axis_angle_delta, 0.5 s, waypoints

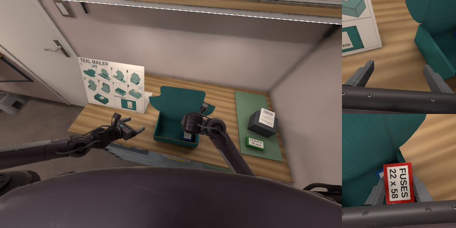R 413 -111 119, 42 -22 -88, -47 -88 0, 49. L 419 215 95, 66 -40 -64, -53 -85 -2, 95. Base. Head 3 58. Camera 123 5 692, 53 2 -85, 4 -100 0

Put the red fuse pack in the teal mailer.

right position: 5.0 9.2 -1.5; rotation: 0.08 0.28 0.96 20.5; gripper: 3.8
left position: 0.0 0.0 0.0
base: 0.0 0.0 0.0
